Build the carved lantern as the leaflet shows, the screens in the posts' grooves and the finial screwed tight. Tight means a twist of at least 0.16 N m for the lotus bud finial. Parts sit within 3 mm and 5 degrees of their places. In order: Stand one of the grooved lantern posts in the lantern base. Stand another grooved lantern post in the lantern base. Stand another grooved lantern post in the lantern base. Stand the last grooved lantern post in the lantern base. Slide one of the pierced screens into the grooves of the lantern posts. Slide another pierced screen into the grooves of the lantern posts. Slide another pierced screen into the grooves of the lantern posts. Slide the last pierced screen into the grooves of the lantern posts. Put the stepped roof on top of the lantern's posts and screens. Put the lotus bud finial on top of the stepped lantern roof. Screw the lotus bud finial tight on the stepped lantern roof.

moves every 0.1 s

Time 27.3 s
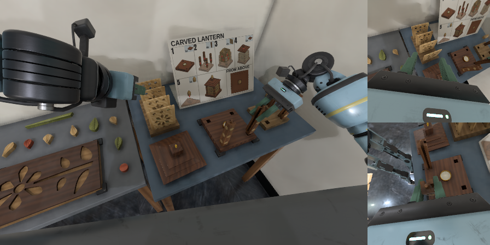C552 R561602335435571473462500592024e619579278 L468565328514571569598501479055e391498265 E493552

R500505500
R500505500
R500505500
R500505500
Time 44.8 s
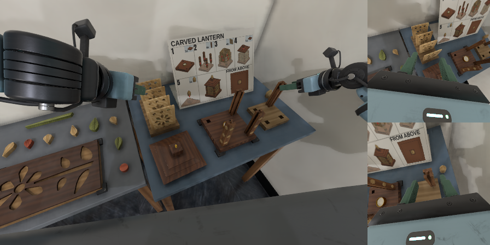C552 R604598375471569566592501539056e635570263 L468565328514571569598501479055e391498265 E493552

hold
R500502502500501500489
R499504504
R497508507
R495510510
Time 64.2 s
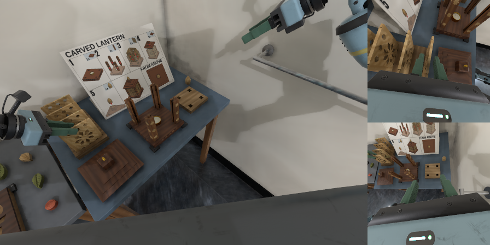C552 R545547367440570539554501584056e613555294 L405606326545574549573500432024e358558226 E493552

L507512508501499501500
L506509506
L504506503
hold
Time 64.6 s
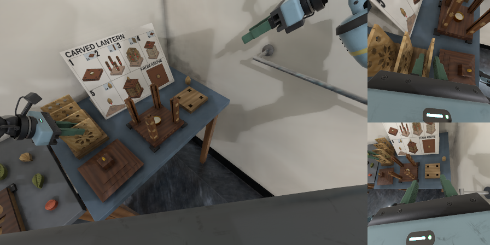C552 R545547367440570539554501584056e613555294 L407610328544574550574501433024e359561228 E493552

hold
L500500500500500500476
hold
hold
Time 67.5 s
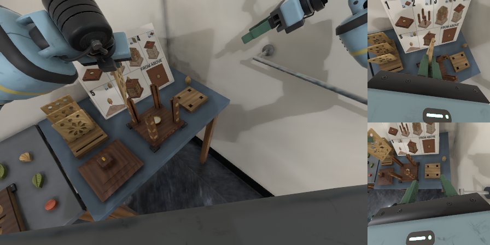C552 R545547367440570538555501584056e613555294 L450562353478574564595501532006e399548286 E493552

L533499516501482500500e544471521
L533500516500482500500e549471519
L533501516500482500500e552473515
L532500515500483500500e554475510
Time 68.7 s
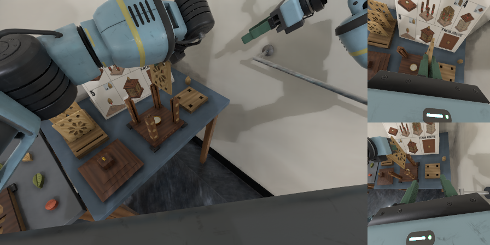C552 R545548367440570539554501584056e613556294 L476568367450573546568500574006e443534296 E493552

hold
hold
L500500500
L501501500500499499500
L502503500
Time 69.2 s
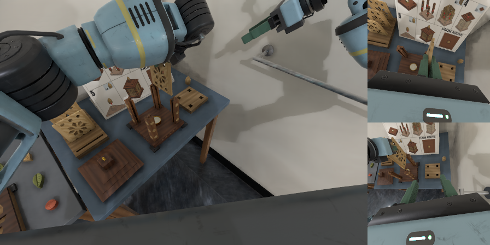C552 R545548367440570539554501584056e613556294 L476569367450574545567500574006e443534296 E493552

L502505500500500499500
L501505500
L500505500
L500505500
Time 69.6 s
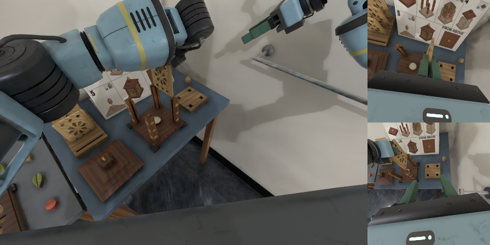C552 R545548367440570539554501584056e613556294 L477571367451574546567499574006e443535296 E493552

L500506500
L500506500
L500506500
L500505500
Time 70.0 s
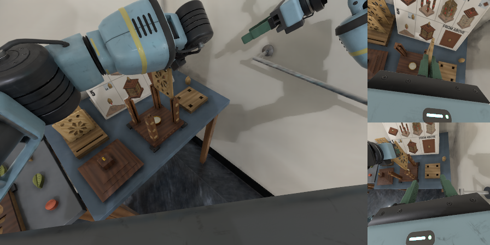C552 R545548367440570539554501584056e613556294 L477574367451574546567499574006e443537296 E493552

L500504500
L500502500
hold
L500500500
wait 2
L500504500
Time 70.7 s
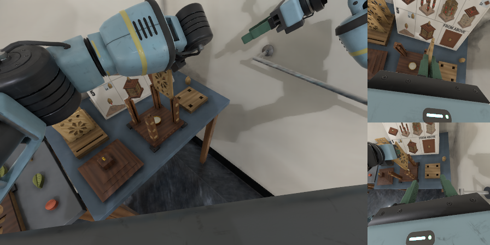C552 R545548367440570539554501584056e613556294 L477575367451574546567499574006e443537296 E493552

L500509500
L500516500
L500521500
L500525500
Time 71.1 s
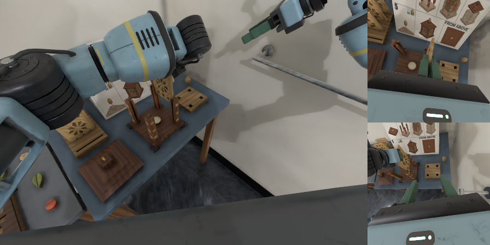C552 R545548367440570539554501584056e613556294 L476581367451574545567499574006e443541296 E493552

L500526500501501500500
L501527500
L501527500
L501526500
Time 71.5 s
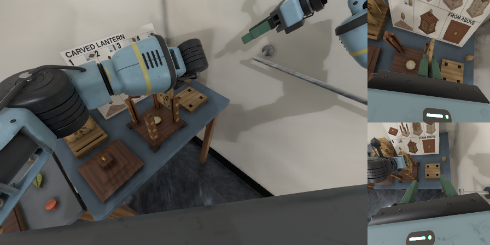C552 R545548367440570539554501584056e613556294 L477593367451574546568499573006e443547296 E493552

L500525500
L500521500
L500518500
L501513500
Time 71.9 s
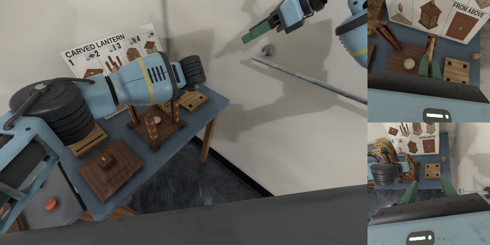C552 R545548367440570539554501584056e613556294 L477602367451574546568499573006e443552296 E493552

L501509500
L501505500
L500504500
hold
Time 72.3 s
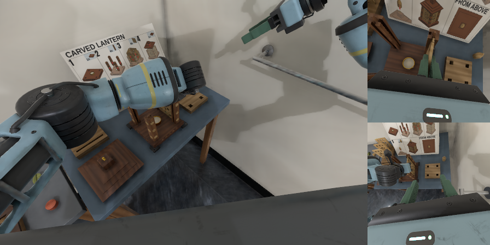C552 R545548367440570539554501584056e613556294 L477605367451574546568499573006e444553295 E493552

hold
L500500501500500500518
hold
hold
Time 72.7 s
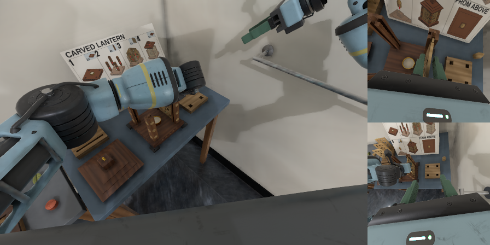C552 R545548367440570539554501584056e613556294 L477605367451574546568499574024e444554295 E493552

hold
hold
L501497499
L502492498
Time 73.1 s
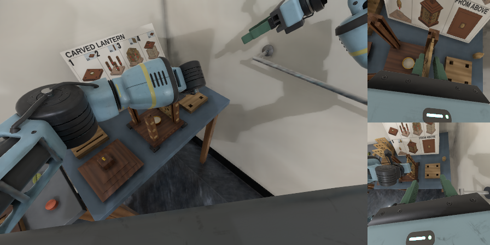C552 R545548367440570539554501584056e613556294 L477605367451574546568499573024e444553295 E493552

L503485497
L503480496
L502476495500501500500
L499475494500503500512
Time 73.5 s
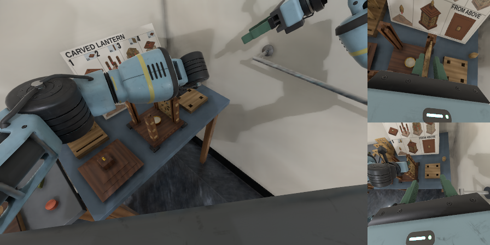C552 R545548367440570539554501584056e613556294 L478597365451574547568499573024e443549296 E493552

L492479493500506500500
L483485492500509500500
L472492491500513500500
L465497489499516500500
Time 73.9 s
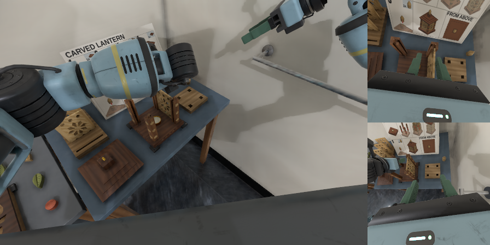C552 R545548367440570538554501584056e613556294 L472590362458574553578499563036e428545295 E493552

L461500488499518501500
L461501488500519501500
L461501488500519500500
L461501487499519500500
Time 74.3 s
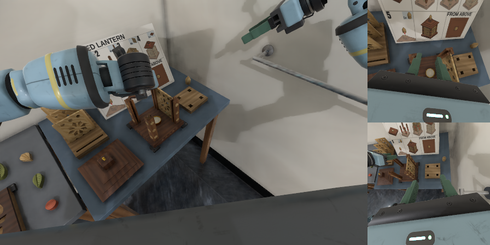C552 R545548367440570539554501584056e613556294 L455590356474573563592499539036e402544287 E493552

L461501487499519500500e445495466
L461501487499519500500
L461500487500518500500
L462500487500518500500
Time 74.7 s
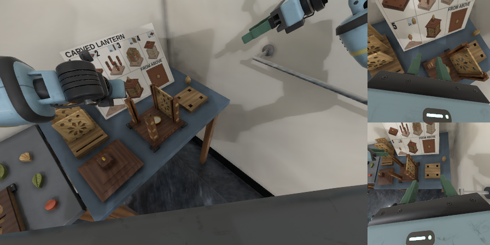C552 R545547367440570539554501584056e613556294 L438589350492574567599500512036e380543271 E493552

L461501486499519500500
L461501486499519500500e466496452
L462500486500519500500e472495453
L462500486500520500500e477496455
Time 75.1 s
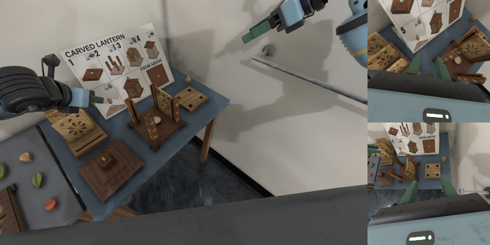C552 R545547367440570538554501584056e613556294 L422590343511574567599500484036e365542251 E493552

L462501485499520500500
L461501485499519500500
L462500486500519500500
L464501485500519500500
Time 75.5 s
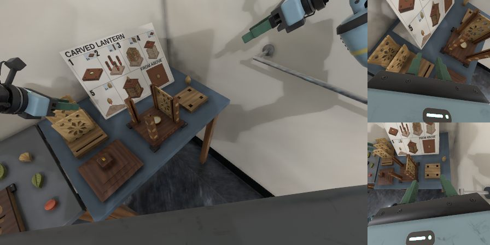C552 R545547366440570539554501584056e613555294 L405589337529574561590500457036e359542234 E493552

L465502485500519500500
L468503487500518500500
L476508491500514500500
L484513495500510500500
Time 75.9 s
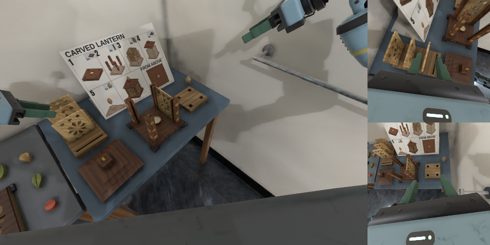C552 R545547366440570539554501584056e613555294 L391591331542574552577501437036e357543228 E493552

L493517499500506500500
L500518503500503500500
L502515503
L502510502
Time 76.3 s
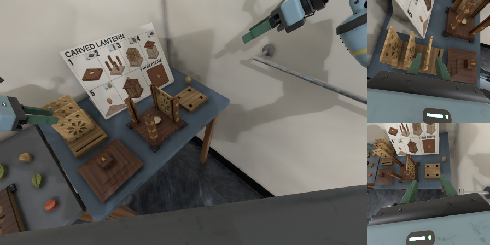C552 R545547366440570539554501584056e613555294 L390598331545574550573501432036e357545230 E493552

L501505501
hold
hold
L501502501500500500488
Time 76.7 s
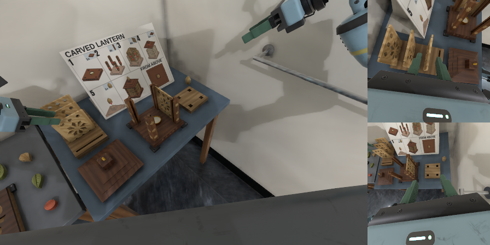C552 R545547366440570539554501584056e613555294 L390600332545574550574501432036e358545230 E493552

L503505503
L505508505
L506511507e503500511
L507513507
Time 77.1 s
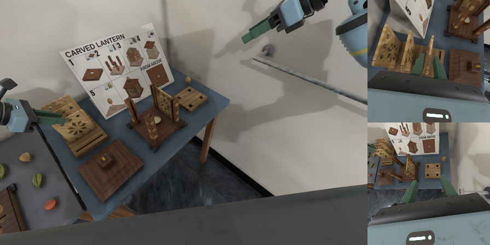C552 R545547367440570539554500584056e613556294 L392604335545574550574501432024e358546233 E493552

L508513508
L508515507
L508511508500499500500
L506508505
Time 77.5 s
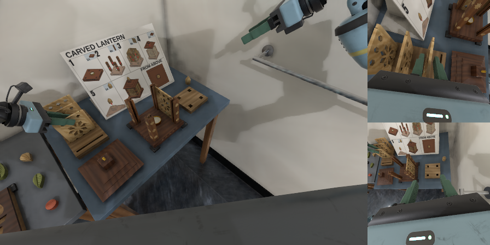C552 R545548367440570539554501584056e613556294 L395610338545574550574500433024e360548238 E493552

L504505503
L501502502
hold
hold
L500500500500500500476
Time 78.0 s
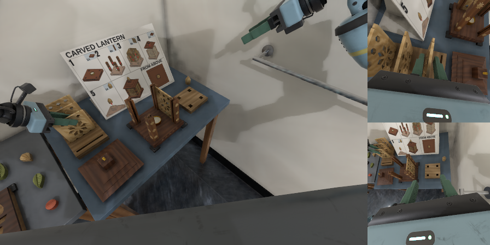C552 R545548367440570539554501584056e613556294 L396610338545574550574501433024e360549239 E493552

hold
hold
hold
L500499500
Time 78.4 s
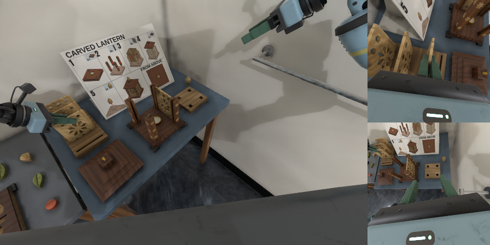C552 R545548367440570539554501584056e613556294 L396611338545574550574500433006e360549239 E493552

L500497500
L500493500
L500487500
L500483500
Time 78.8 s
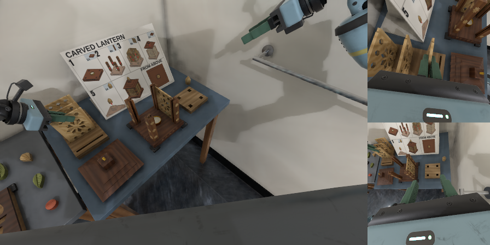C552 R545548367440570539554501584056e613556294 L396607338545574550574501433006e360548238 E493552

L501479500500499500500
L504477500500497500500
L510478501500493500500
L515480503500489500500
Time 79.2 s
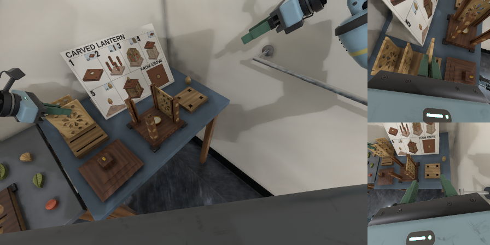C552 R545548367440570539554501584056e613556294 L399597339541574553579500439006e359545237 E493552

L519483503500486500500
L522485504500483500500
L524486504500481500500
L524486504500481500500e504490513
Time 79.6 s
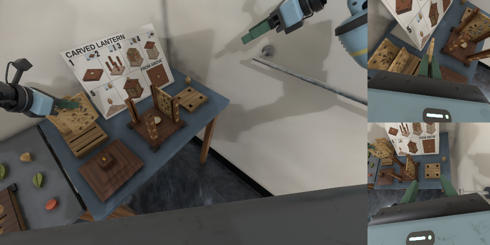C552 R545548367440570539554501584056e613556294 L409591341527574562592500460006e360542239 E493552

L524485504500481500500
L524485504500481500500
L524484504500481500500
L524485503500481500500
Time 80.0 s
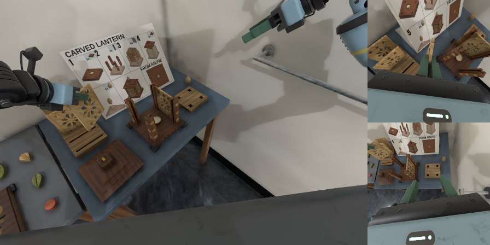C552 R545547366440570539554501584056e613555294 L419584342509574566599500486006e363538247 E493552

L524485503501481500500
L525486502500481500500
L525485502500481500500
L524485502500482500500e527487534
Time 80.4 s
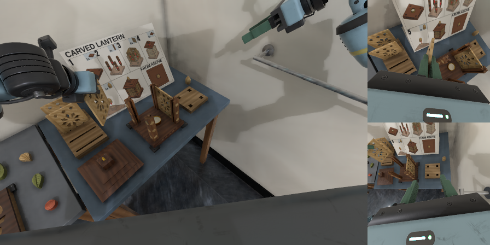C552 R545547366440570539554501584056e613555294 L430577343491574567599500514006e372534261 E493552

L525486502500482500500e529485533
L525486501500481500500
L525486501500481500500
L525485501500482500500
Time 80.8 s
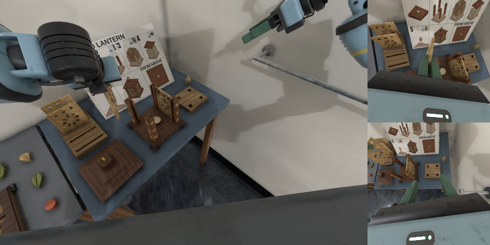C552 R545547367440570539554501584056e613555294 L441571344473574562592500540006e385529275 E493552

L525486500500482500500
L525486500500482500500
L524487501500482500500e541482519
L522489501500483500500e539478514
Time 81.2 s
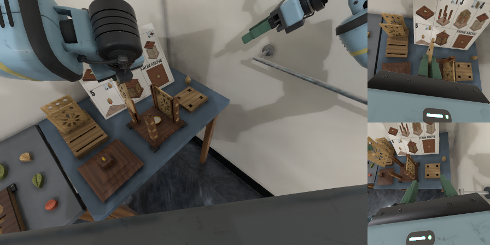C552 R545547367440570539554501584056e613556294 L451566345458574552577500564006e402524285 E493552

L519494500501487500500e532484510
L514501499500490500500e523493507
L508506500500494500500e516494504
L503509500e509496502
